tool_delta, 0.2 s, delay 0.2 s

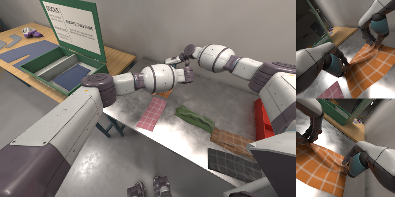R 169 616 717, -9 100 3, -92 -9 38, 3, tips 21 50 150, 31 72 155, 5 74 154. L 105 600 554, -13 99 10, 77 17 -62, 0, tips 23 -53 151, 30 -72 154, 6 -69 152. Base. Head -14 54. Camera 672, 0 81 58, 100 0 0

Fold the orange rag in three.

R509500499499501498550t500472503i499522500m501520501 L499496494498501503500t503476489i499519492m500506497 E501500
